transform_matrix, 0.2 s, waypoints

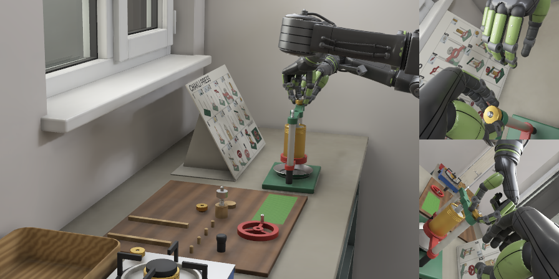R 554 -134 207, 11 59 -80, -15 80 58, 30, tips 15 25 124, 21 69 125, 4 70 125, -12 70 122, -28 72 109. L 522 -28 216, 3 0 -100, -92 40 -3, 18, tips 18 -27 124, 24 -60 125, 5 -60 125, -10 -40 61, -21 -40 55. Base. Camera -394 1657 588, 57 -78 -25, -80 -60 2
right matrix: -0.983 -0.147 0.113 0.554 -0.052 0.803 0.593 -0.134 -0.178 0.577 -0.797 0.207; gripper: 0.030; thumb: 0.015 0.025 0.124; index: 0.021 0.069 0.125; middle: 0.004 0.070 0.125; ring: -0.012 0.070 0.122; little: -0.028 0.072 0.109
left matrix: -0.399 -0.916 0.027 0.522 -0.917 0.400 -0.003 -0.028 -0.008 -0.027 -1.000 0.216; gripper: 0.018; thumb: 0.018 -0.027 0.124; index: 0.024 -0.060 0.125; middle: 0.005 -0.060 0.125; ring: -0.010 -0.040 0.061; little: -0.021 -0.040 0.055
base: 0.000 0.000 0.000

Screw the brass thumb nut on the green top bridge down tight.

right index: 0.021 0.070 0.125
left matrix: -0.692 -0.722 0.023 0.523 -0.722 0.691 -0.012 -0.027 -0.008 -0.025 -1.000 0.216; gripper: 0.003; thumb: 0.016 -0.052 0.115; index: 0.021 -0.047 0.120; middle: 0.005 -0.046 0.119; ring: -0.010 -0.040 0.059; little: -0.021 -0.040 0.053
base: 0.000 0.000 0.001
